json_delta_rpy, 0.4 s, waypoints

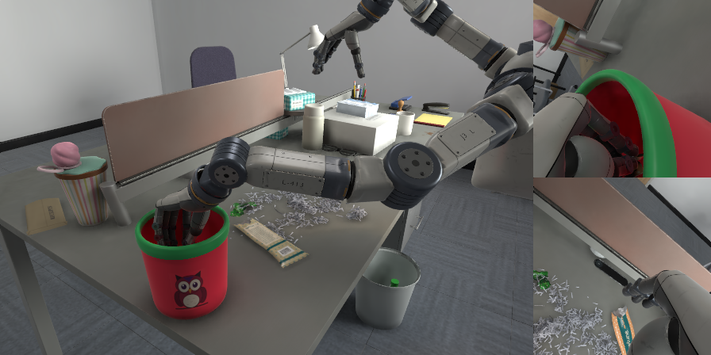R 435 86 374, 0 0 -100, 100 0 0, 96, tips 15 -12 123, 21 106 124, 4 106 125, -13 107 122, -28 104 102. L 509 569 109, 8 28 -96, -97 26 -1, 0, tips 15 -39 125, 23 -49 125, 2 -49 126, -13 -47 122, -28 -49 109. Camera 79 929 496, 51 -75 -41, -83 -56 0

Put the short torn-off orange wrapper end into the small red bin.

{"right": {"position": {"x": 0.0, "y": -0.2, "z": -0.3}}, "left": {"position": {"x": 0.1, "y": -0.2, "z": 0.3}, "rotation": {"roll": 0.1, "pitch": 0.0, "yaw": 0.0}, "grip": 0.03, "thumb": {"thumb_x": 0.6, "thumb_y": 4.9, "thumb_z": -2.1}, "index": {"index_x": -2.2, "index_y": -13.5, "index_z": 1.1}, "middle": {"middle_x": 0.3, "middle_y": -13.2, "middle_z": -1.1}, "ring": {"ring_x": 0.0, "ring_y": -14.3, "ring_z": 0.0}, "little": {"little_x": 0.1, "little_y": -16.3, "little_z": 0.0}}}
